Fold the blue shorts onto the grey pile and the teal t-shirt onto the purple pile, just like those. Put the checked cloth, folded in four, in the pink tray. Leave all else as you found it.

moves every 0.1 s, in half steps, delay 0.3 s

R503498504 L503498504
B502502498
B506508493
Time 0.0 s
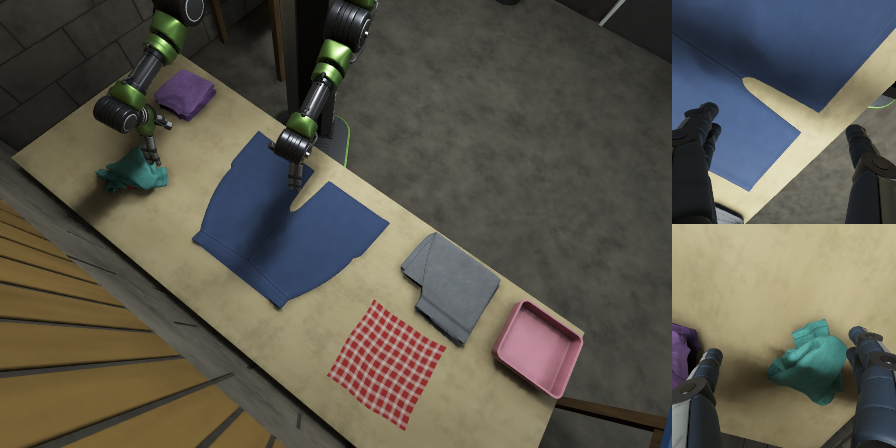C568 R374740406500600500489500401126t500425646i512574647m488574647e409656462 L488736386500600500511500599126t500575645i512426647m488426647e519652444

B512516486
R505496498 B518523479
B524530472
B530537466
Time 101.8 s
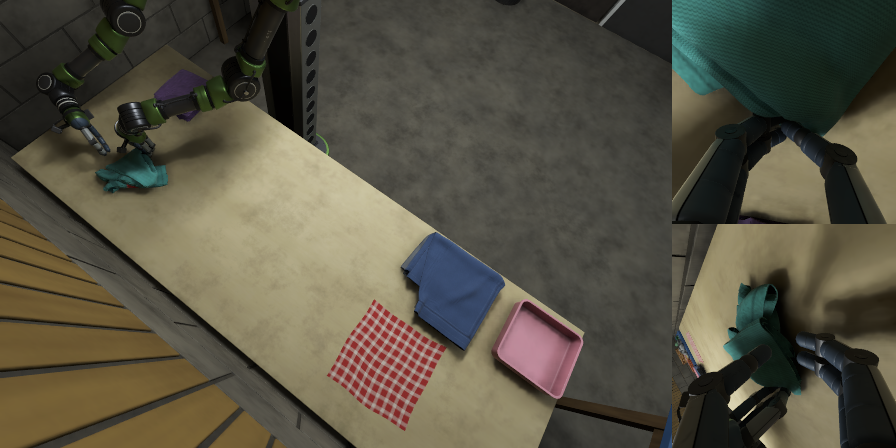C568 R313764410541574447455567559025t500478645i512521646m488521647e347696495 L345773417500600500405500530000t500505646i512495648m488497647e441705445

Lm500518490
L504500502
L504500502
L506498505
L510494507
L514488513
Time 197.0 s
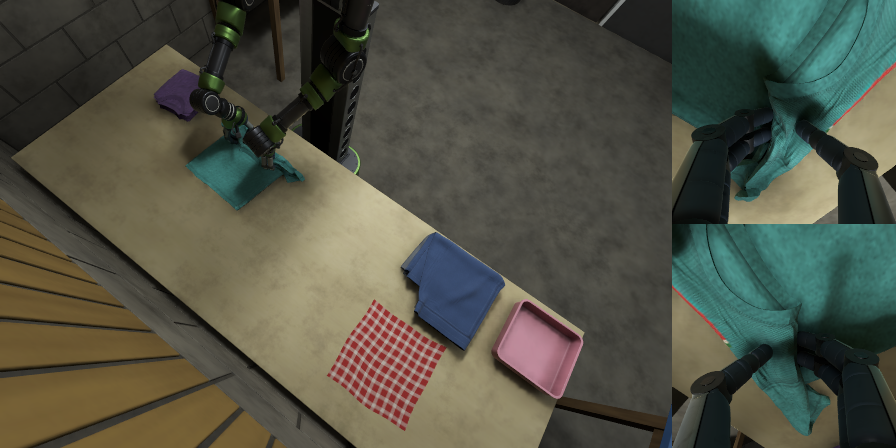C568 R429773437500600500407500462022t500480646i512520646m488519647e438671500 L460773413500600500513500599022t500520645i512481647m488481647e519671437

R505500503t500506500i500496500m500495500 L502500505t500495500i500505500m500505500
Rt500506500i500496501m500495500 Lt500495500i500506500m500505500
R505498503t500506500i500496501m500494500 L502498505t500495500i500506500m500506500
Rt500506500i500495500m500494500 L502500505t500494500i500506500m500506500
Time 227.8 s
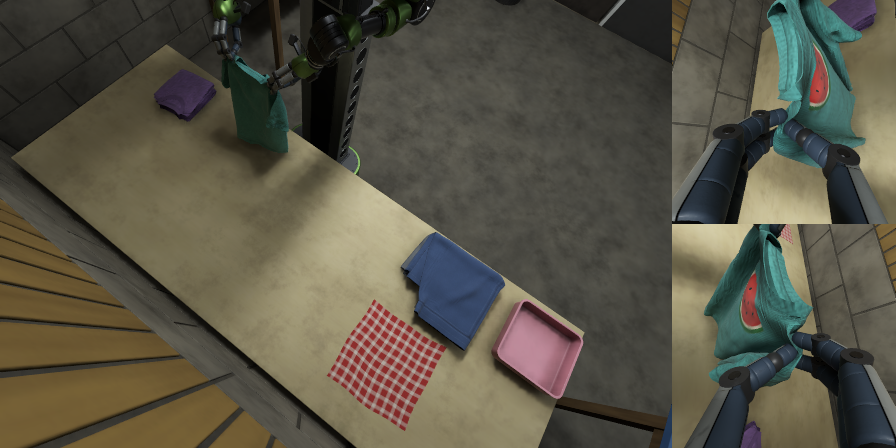C568 R437689450511559420456431442000t500505642i512516646m488514643e471657554 L470689424421560489544569557000t500508646i512495647m488496648e565658482

R498502499495478502500 L500500496496522505500
R499502502496486503500 L501500498496514503500
hold
hold
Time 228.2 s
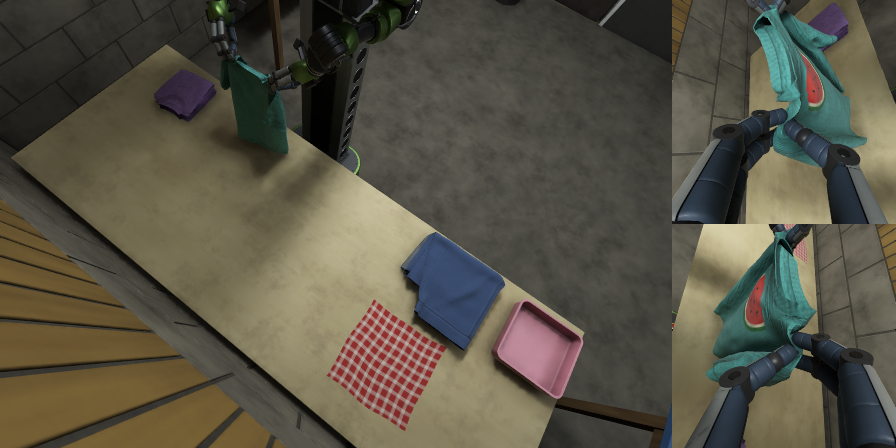C568 R437689449524558423468429437000t500505642i512516646m488514643e471660547 L470689424419558503553571546000t500508646i512495647m488496648e557661480

L499500502
hold
hold
hold
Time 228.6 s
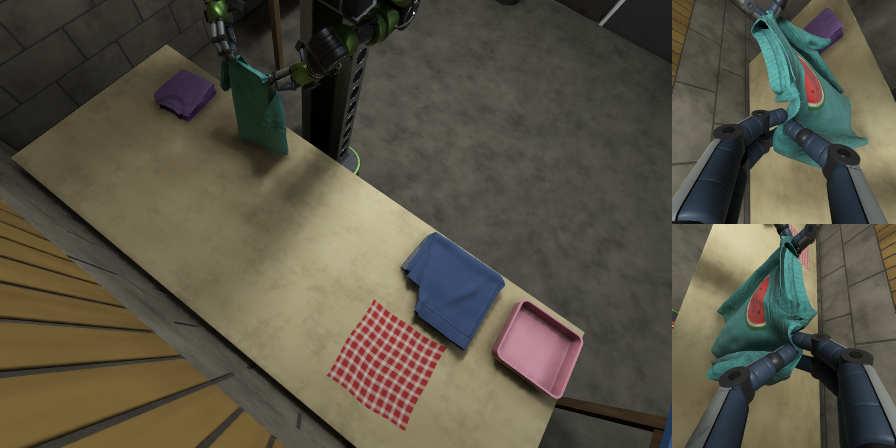C568 R437689450526558423471429436000t500505642i512516646m488514643e471660546 L470689424419558506554572544000t500508646i512495647m488496648e557661480

hold
R501498498
R499498497
hold
R498500499
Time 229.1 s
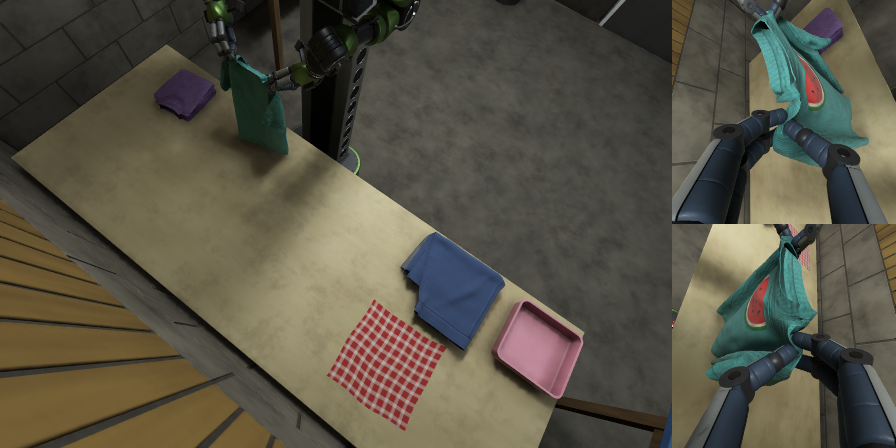C568 R437689450526558423470429436000t500505642i512516646m488514643e471660546 L470689424419558505554572544000t500508646i512495647m488496648e557661480

hold
hold
hold
hold
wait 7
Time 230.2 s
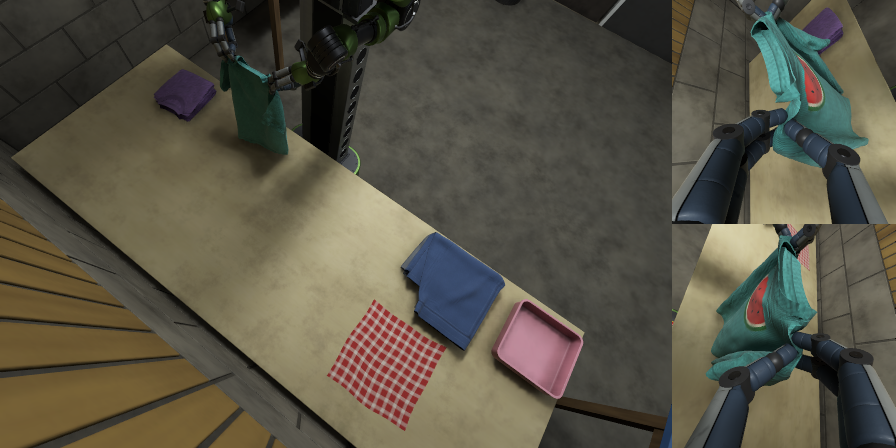C568 R436689449526558423470429436000t500505642i512516646m488514643e471661546 L470689424419558505554572544000t500508646i512495647m488495648e557661480

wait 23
R501506498500498500500 L502506496
R501514494501496498500 L501514494501502498500
R501526489503494499500 L501524489
R501532485504492500500 L501530485500504496500
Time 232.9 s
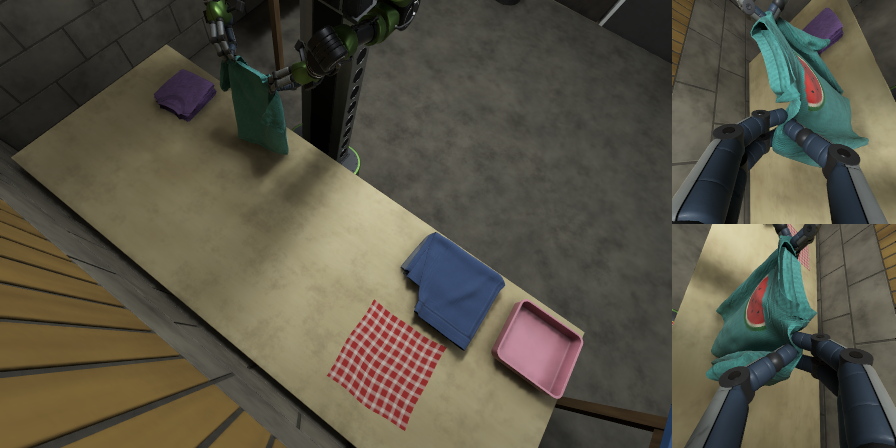C568 R436689449526558423471429436000t500505642i512516646m488514643e471661546 L470689424419558505554572544000t500508646i512495647m488495648e557661480

R499532478504490500500 L502532477499504497500
R500530471504488500500 L500530471496506498500
R499528469504488502500 L500528467496506498500
R498526466502488501500 L498528466496506498500
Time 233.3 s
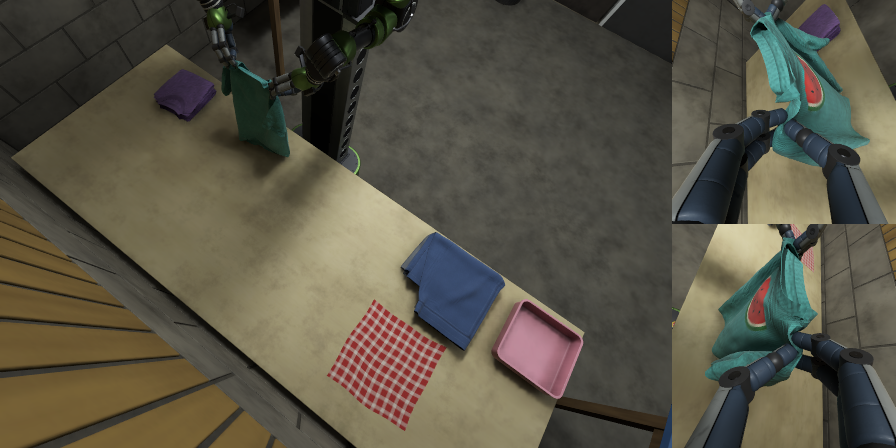C568 R437694447530559425473430434000t500505642i512516646m488514643e467663544 L470694421420559507556571543000t500508646i512495647m488495648e554663479

R496526467502488501500 L497528468496506498500
R493526468502488501500 L495528469496506498500
R489526471504490502500 L489526471498508499500
R487526472503490504500 L487526472499508497500
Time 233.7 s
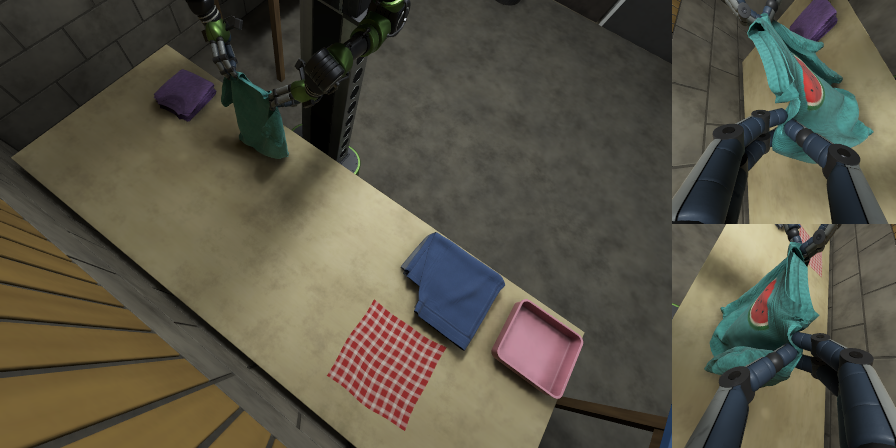C568 R437699442534561428478431431000t500505642i512516646m488514643e462665541 L470699416420560509558571540000t500508646i512495647m488495648e550664477

R484528473501492503500 L485526471499510497500
R484528473502492501500 L484528473497510496500
R484526473502492501500 L484528473497510496500
R483524474504492502500 L486526473499508497500
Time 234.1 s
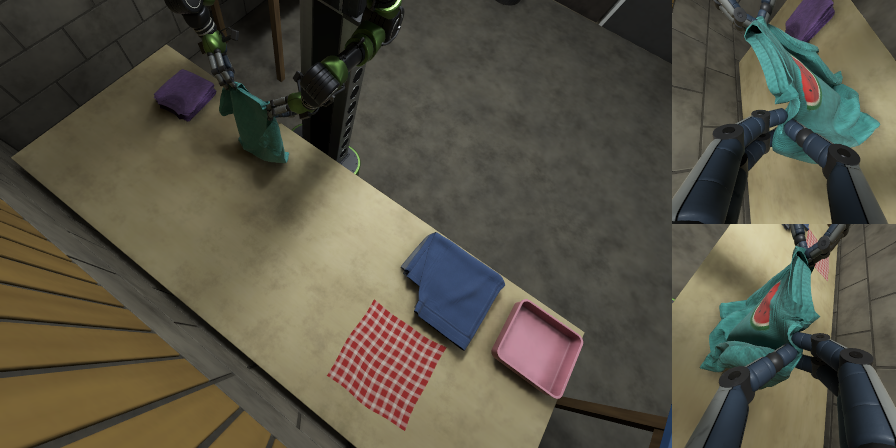C568 R434704436539562432484432429000t500505642i512516646m488514643e456669533 L468704410422561513561571536000t500508646i512495647m488496648e545668470

R486522478504492502500 L489522477499506497500
R490516484 L491516482499506497500
R495510491 L495510491
R499504497499498502500
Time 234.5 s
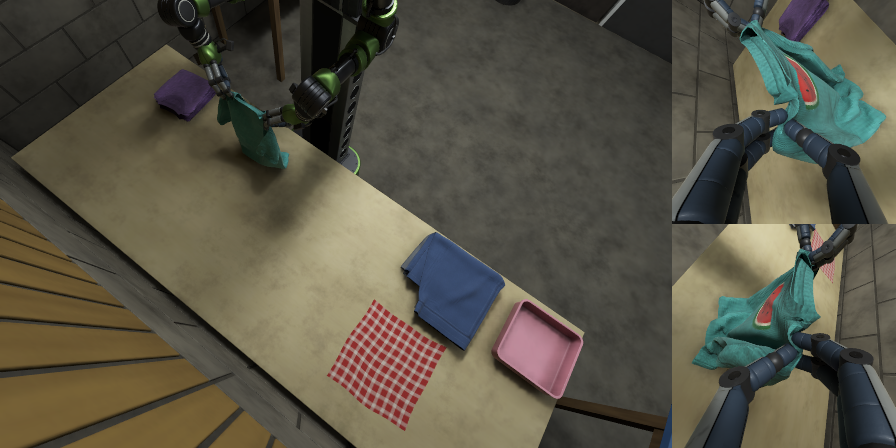C568 R431709431542564435488433427000t500505642i512516646m488514643e452670527 L465709405423562516564570532000t500508646i512495647m488496648e542670464

hold
hold
hold
R501498503
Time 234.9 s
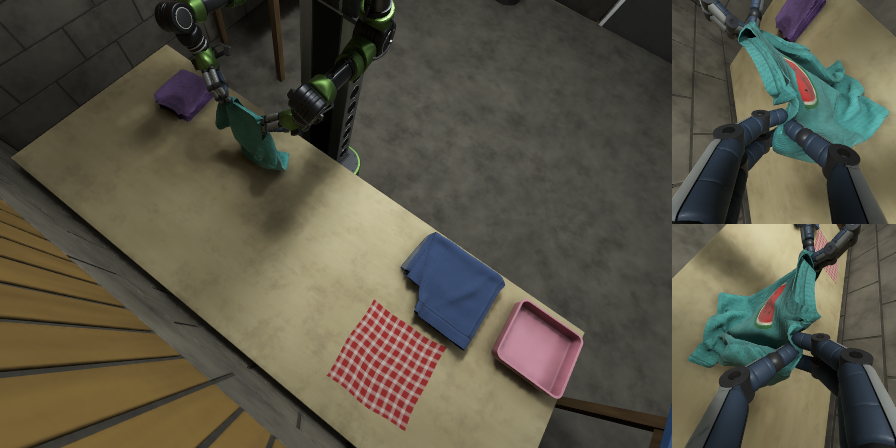C568 R431710430542564436489433426000t500505642i512516646m488514643e451671525 L464710404424563518565570531000t500508646i512495647m488496648e541670462

hold
R501498503
R502498505
hold
hold
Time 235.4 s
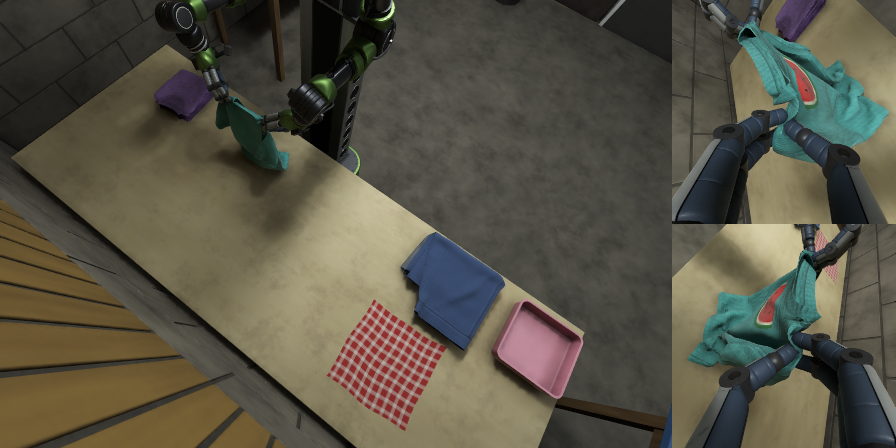C568 R431710430542564436489433426000t500505642i512516646m488514643e451671525 L464710404424563517565570531000t500508646i512495647m488496648e541670462

hold
hold
hold
hold
R502494505496496500500 L504492506498504504500
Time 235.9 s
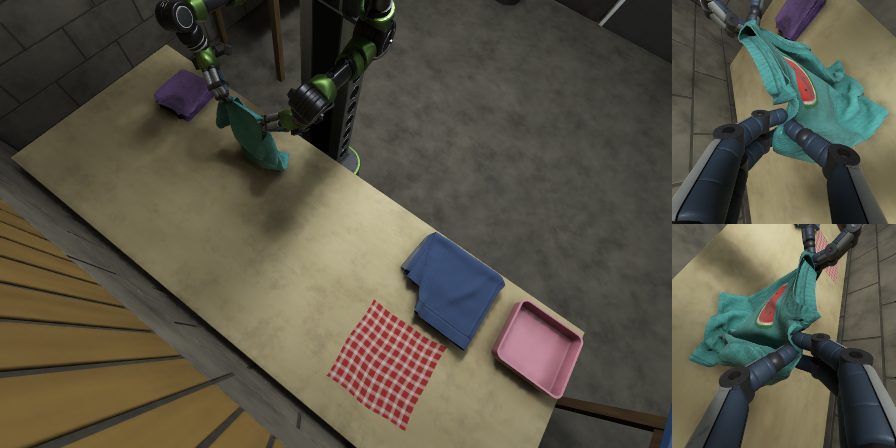C568 R431710430542564436489433426000t500505642i512516646m488514643e451671526 L464710404424563517565570531000t500508646i512495647m488496648e541670462

R506486511493492501500 L505484513497510507500
R508476521486484502500 L509472519494516513500
R510468527481480502500 L510466527492522516500
R511464529479476503500 L511460529490524517500
R510464531479476503500 L511460529490526517500
R509466528479474503500 L509460528491524518500
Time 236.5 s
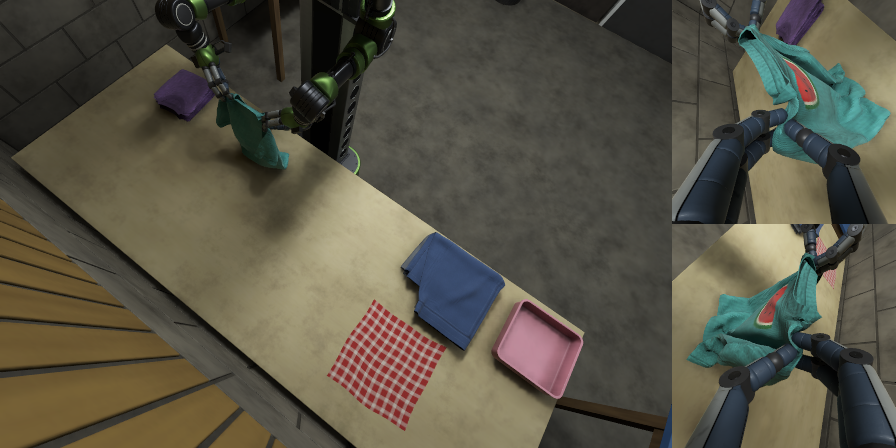C568 R432707432546561435494429430000t500505642i512516646m488515643e453670528 L465707406422559521563573525000t500508646i512495647m488496648e542670464

R507468528479476501500 L508464526492526521500
R508470526478476501500 L508466526492526521500
R506470525478476501500 L506468525492526521500
R506472525478476501500 L506468525492524521500
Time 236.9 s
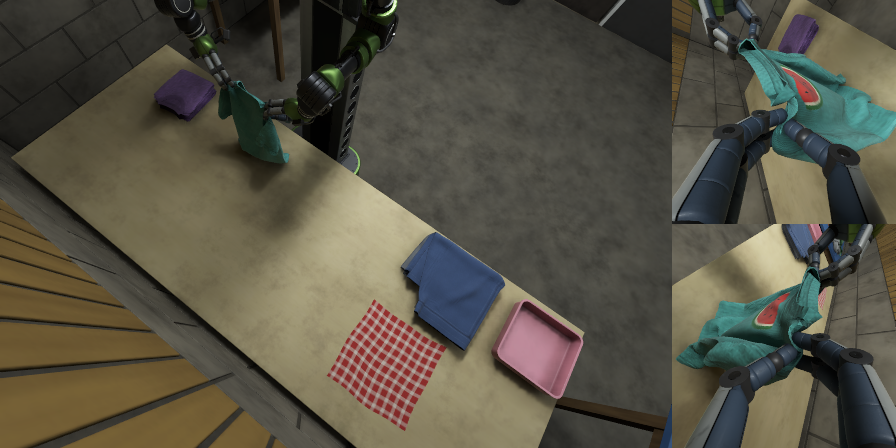C568 R433701437555553435506420440000t500505642i512516646m488515643e457669530 L467700411420552530557581512000t500508646i512495647m488496648e543669468

R506472525478476501500 L505468527492524521500
R506472525478476501500 L505466527492524521500
R507474523478476501500 L504468524493526519500
R504478520477476502500 L504474520491526518500
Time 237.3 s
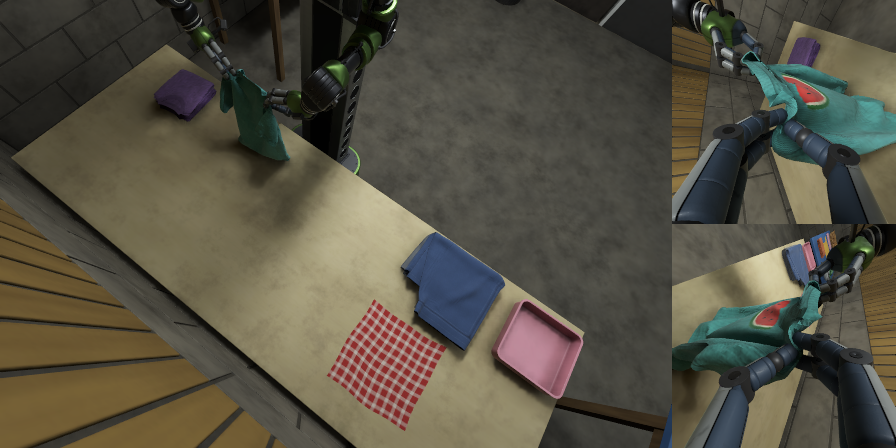C568 R435696442564545437514413452000t500505642i512516646m488515643e460668530 L467694416419544540547588500000t500508646i512495647m488496648e543668470

R504484515479476503500 L501478516491526518500
R500486513479476503500 L500482513491526518500
R501488512480478504500 L500484513491526518500
R501490512483482503500 L502488510493522514500
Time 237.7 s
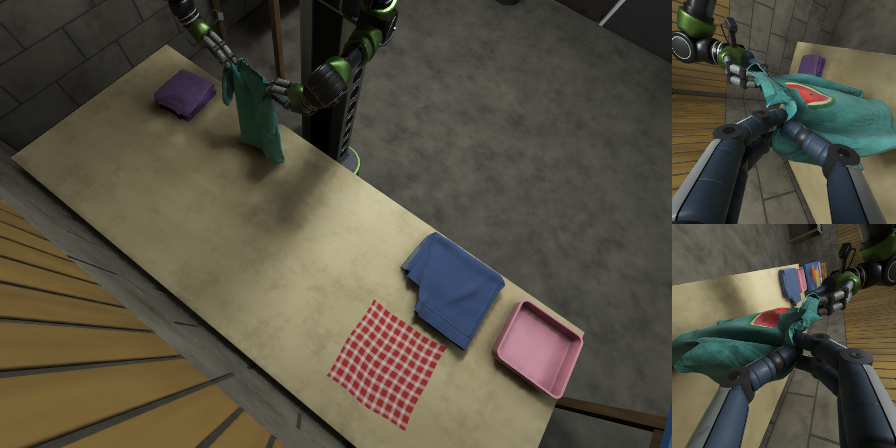C568 R436691445572537442520408467000t500505642i512516646m488515643e462668529 L468689420422536550536593489000t500507646i512495647m488496648e542668470

R503494508486486502500 L501490507495516511500
R502496505 L502494505497510507500
R501498503496496500500
hold
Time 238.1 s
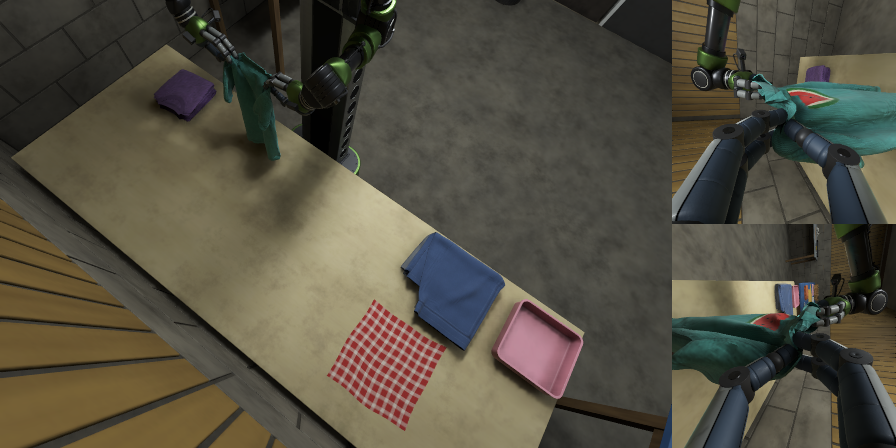C568 R436690447578532447526405480000t500505642i512516646m488515643e462668528 L468686422426532559525595481000t500507646i512495647m488496648e542668469

hold
hold
hold
hold
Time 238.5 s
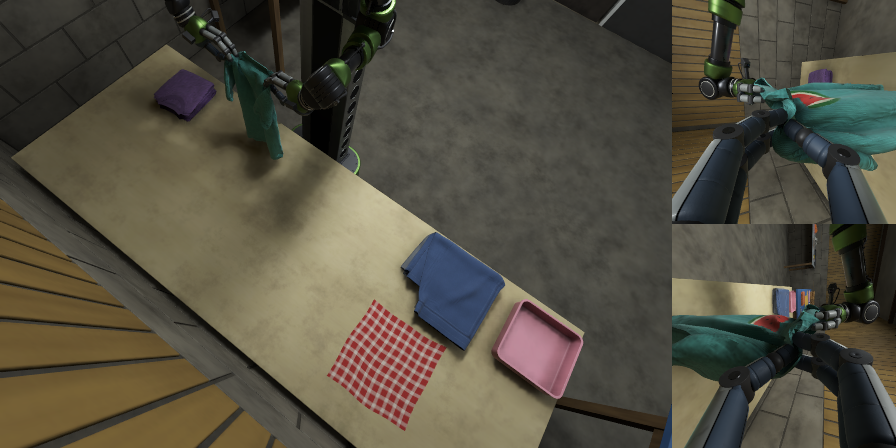C568 R436689448580531449526405485000t500505642i512516646m488515643e462669528 L468686423428530562521595478000t500507646i512495647m488496648e541669469

hold
hold
hold
hold
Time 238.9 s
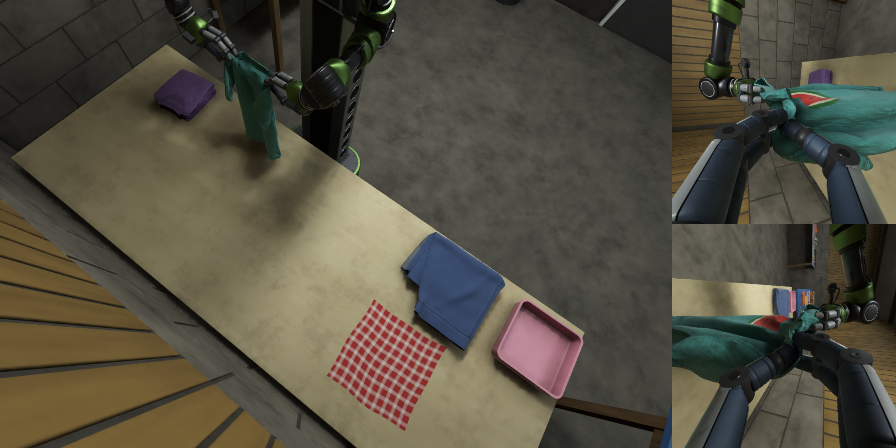C568 R436689448580531449526405485000t500505642i512516646m488515643e462669528 L468686423428530562521595478000t500507646i512495647m488496648e541669469

hold
hold
hold
hold
hold
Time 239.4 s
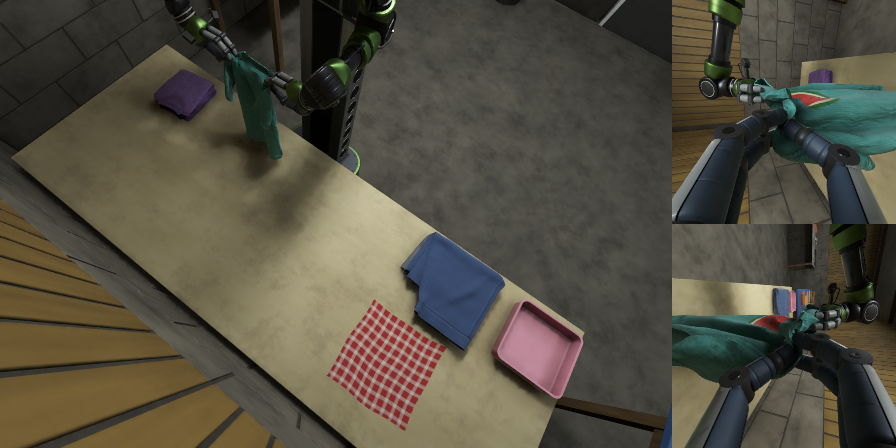C568 R436689448580531449526405485000t500505642i512516646m488515643e462669528 L468686423428530562521595478000t500507646i512495647m488496648e541669469

R501498503504504500500 L502500501502494496500
R501498503507512499500 L502500501503488493500
R500498504512520499500 L504500502503480488500
R502498505516526499500 L505500503505476485500
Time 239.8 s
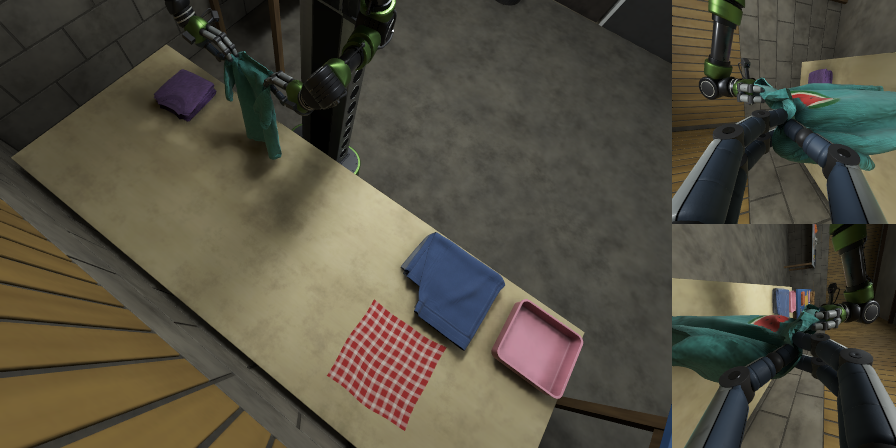C568 R436689448580531448526405484000t500505642i512516646m488515643e462669528 L468686423427531561522595479000t500507646i512495647m488496648e541669469

R501498507519530498500 L506500505506472483500
R503498508521530499500 L505502504509470482500
R501498507519532498500 L505502503509470482500
R502498505519532498500 L505502503509470482500
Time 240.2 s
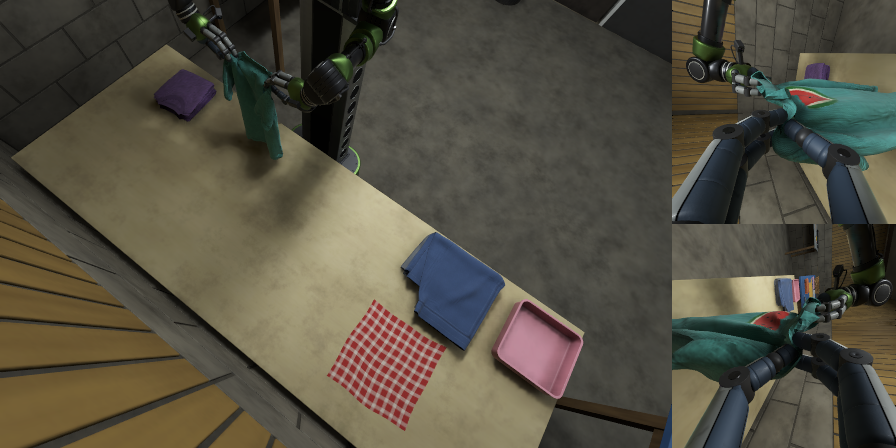C568 R436689448572535440522407472000t500505642i512516646m488515643e465667531 L469686423422535552533593485000t500507646i512495647m488495648e544667472

R500498504520532496500 L504500502509470482500
R500498504518530495500 L504500502509470485500
R500498504517530492500 L504502502511468485500
R502498505517532492500 L505502503513468486500
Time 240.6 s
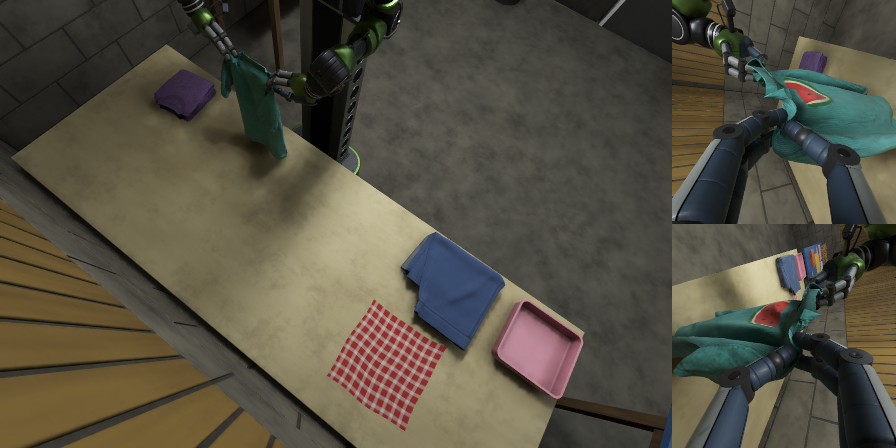C568 R436689449562541433515410459000t500505642i512516646m488514643e468666534 L469687423418541541543590496000t500507646i512495647m488495648e546666475

R502498505517532492500 L505502503513468486500
R502498505515532492500 L504502502513470486500
R501500503515532492500 L504502502512470488500
R501498503515532492500 L504502502514468489500
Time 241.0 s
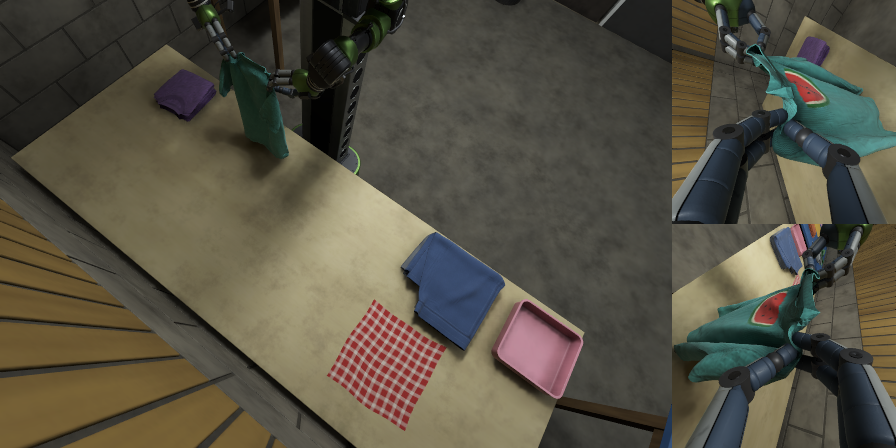C568 R436689450548547426500416446000t500505642i512516646m488514643e472663538 L470687423416547526551585513000t500507646i512495647m488495648e550664479

R501498503516532490500 L504500502514468489500
R500500504516534490500 L504500502515468487500
R500500504513534491500 L504500502513470486500
R500500504513532491500 L504500500512470488500
